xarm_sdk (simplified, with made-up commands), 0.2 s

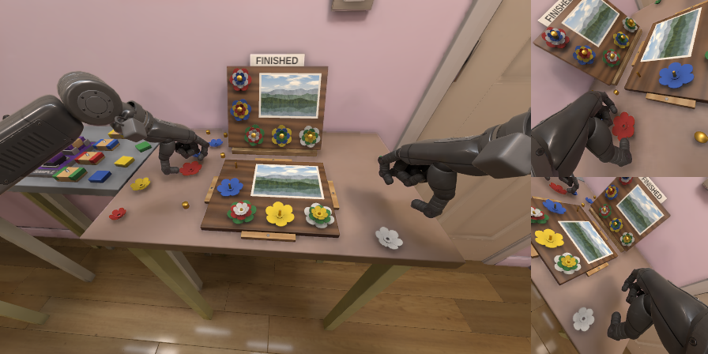R 471 -218 914, 0 0 -100, 93 36 0, 27, tips 16 18 107, 16 76 108, 6 43 75, -10 40 66, -22 39 59. L 599 220 865, 0 0 -100, -75 66 0, 33, tips 16 -13 110, 16 -80 111, 6 -44 74, -10 -40 66, -21 -39 59. Base. Head 3 26. Camera 238 4 1171, 73 5 -68, 5 -100 -2
right.set_servo_cartesian([471.3, -217.7, 913.9, 180.0, 0.0, 111.4])
right.set_gripper_position(236)
right.move_thumb(16.0, 18.1, 106.7)
right.move_index(16.1, 76.2, 107.7)
right.move_middle(5.9, 43.4, 74.5)
right.move_ring(-9.7, 40.1, 65.6)
right.move_little(-21.7, 39.1, 59.4)
left.set_servo_cartesian([599.3, 220.0, 864.6, 179.8, 0.1, -131.4])
left.set_gripper_position(296)
left.move_thumb(15.6, -13.5, 109.8)
left.move_index(15.6, -80.0, 111.0)
left.move_middle(6.1, -43.8, 73.9)
left.move_ring(-9.7, -40.4, 65.9)
left.move_little(-21.0, -38.9, 59.5)
base.move(0.0, 0.0, 0.0)
head.move(2.9, 25.7)

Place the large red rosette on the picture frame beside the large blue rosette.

right.set_servo_cartesian([471.4, -217.5, 913.6, 180.0, 0.0, 111.4])
right.move_thumb(16.0, 18.1, 106.6)
right.move_index(15.9, 76.8, 107.6)
right.move_middle(6.0, 43.4, 74.6)
right.move_ring(-9.7, 40.2, 65.7)
right.move_little(-21.6, 39.1, 59.5)
left.set_servo_cartesian([600.0, 219.9, 853.8, 179.9, 0.1, -131.4])
left.set_gripper_position(290)
left.move_thumb(15.6, -14.4, 108.3)
left.move_index(15.6, -79.1, 109.1)
left.move_middle(6.1, -43.8, 74.0)
left.move_ring(-9.8, -40.6, 66.1)
left.move_little(-20.7, -39.0, 59.5)
base.move(0.1, -0.1, 0.0)
head.move(3.0, 25.7)
